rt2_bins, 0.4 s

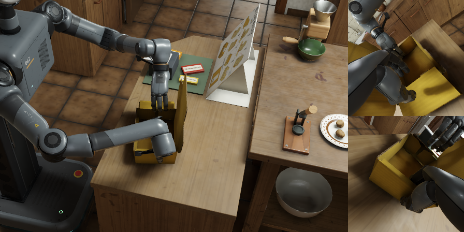R 634 -135 833, 4 1 -100, -23 97 0, 5, tips 17 40 122, 25 61 124, 6 61 124, -14 61 121. L 573 69 916, 6 1 -100, -20 98 -1, 46, tips 17 -16 123, 26 -77 125, 6 -79 125, -15 -78 121. Base. Camera 861 -1195 2179, -12 69 -72, 98 21 4

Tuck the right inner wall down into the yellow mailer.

0 128 128 128 128 128 128 255 128 128 128 128 128 128 128 128 128 128 128 128 97 62 124 134 117 133 133 128 128 128 128 128 128 128 128 128 128 128 128 128 128 128
